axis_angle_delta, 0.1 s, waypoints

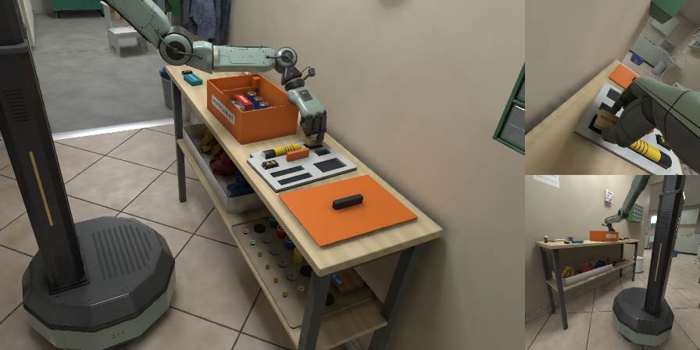R 706 -364 849, 11 -10 -99, 4 -99 10, 19, tips 20 29 149, 20 81 150, 8 53 76, -13 51 67. Base. Camera -27 -1326 1471, 41 72 -55, 89 -46 6

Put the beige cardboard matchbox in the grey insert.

position: 0.1 0.1 -0.1; rotation: -0.41 -0.81 0.42 0.3; gripper: 0.3; thumb: 0.1 1.2 -0.2; index: 0.2 -1.2 -0.3; middle: 0.0 0.0 0.0; ring: 0.0 0.0 0.1
